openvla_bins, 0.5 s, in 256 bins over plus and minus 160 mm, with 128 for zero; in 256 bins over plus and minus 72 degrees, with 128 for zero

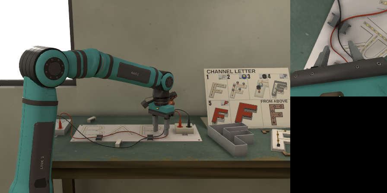R 69 150 1495, 0 97 24, -70 -17 69, 52. Camera 533, 0 -97 -24

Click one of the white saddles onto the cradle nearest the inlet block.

68 110 90 128 167 138 121
